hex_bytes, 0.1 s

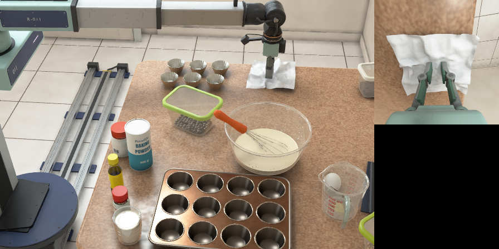R 265 1072 1608, 0 100 0, 22 0 98, 20. Base. Camera 1988, -2 63 78, 100 3 0

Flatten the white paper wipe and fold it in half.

7FF86F8017EC7EB7C08A2800800800
